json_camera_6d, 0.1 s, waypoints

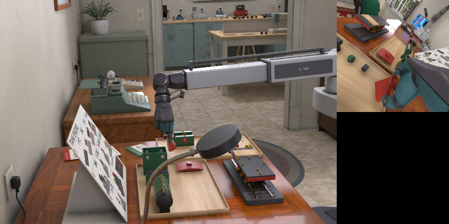R 3 99 1808, 3 96 27, 10 26 -96, 30, tips 15 11 122, 15 81 123, 7 31 73, -8 28 66, -16 31 57. Base. Camera 659, -3 -96 -26
{"arm": {"position": [0.003, 0.099, 1.808], "rotation": [0.994, -0.061, 0.092, 0.105, 0.264, -0.959], "gripper": 0.030, "thumb": [0.015, 0.011, 0.122], "index": [0.015, 0.081, 0.123], "middle": [0.007, 0.031, 0.073], "ring": [-0.008, 0.028, 0.066], "little": [-0.016, 0.031, 0.057]}, "base": [0.000, 0.000, 0.000]}

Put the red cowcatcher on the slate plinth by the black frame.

{"arm": {"position": [0.036, 0.090, 1.754], "rotation": [0.996, -0.011, -0.089, -0.083, 0.269, -0.960], "gripper": 0.015, "thumb": [0.016, 0.029, 0.119], "index": [0.017, 0.062, 0.121], "middle": [0.007, 0.032, 0.070], "ring": [-0.008, 0.029, 0.063], "little": [-0.017, 0.031, 0.057]}, "base": [0.000, 0.000, 0.000]}
